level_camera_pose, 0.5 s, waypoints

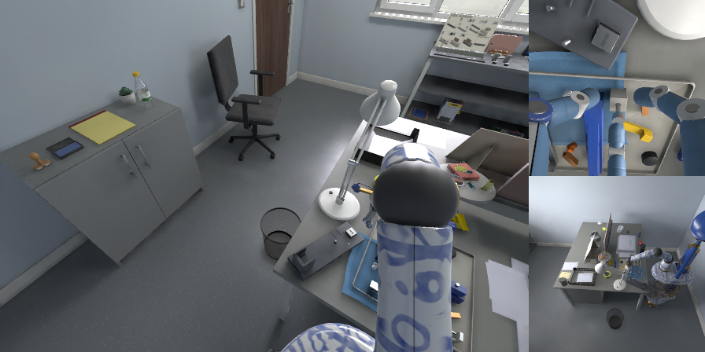R 372 640 415, 6 100 -4, 87 -3 49, 40, tips 0 -28 146, 24 14 147, -24 13 146. Base. Head 31 46. Camera 764, 0 72 70, 100 0 0
R593660354506600496587497549040t500500500i500500500m500500500 B500500500 E500500

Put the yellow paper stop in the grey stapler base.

R636664347501600499585500553039m500499500
